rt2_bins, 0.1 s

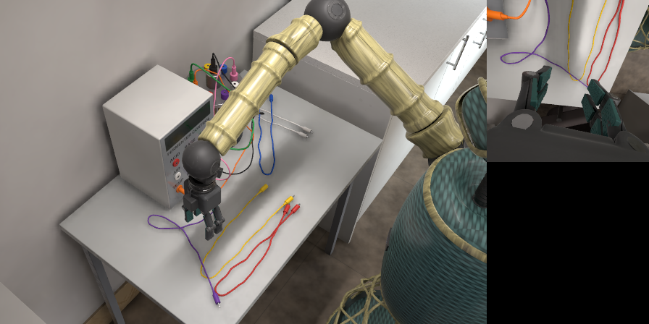R 667 127 166, 0 7 -100, -89 46 3, 66. Base. Camera 357 805 1283, 19 -62 -76, -95 -31 2

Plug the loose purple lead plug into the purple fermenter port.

0 123 139 124 127 130 158 104 128 128 128
